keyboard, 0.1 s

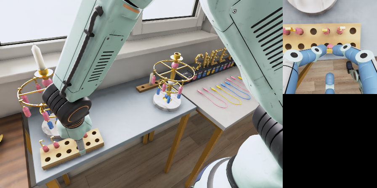R -187 464 346, -19 92 35, 98 20 2, 41, tips 0 -14 147, 11 6 146, -51 30 147. Base. Camera 574, 4 62 78, 100 -7 0

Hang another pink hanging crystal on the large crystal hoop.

> d15 r9 w17 e4 l2 x4
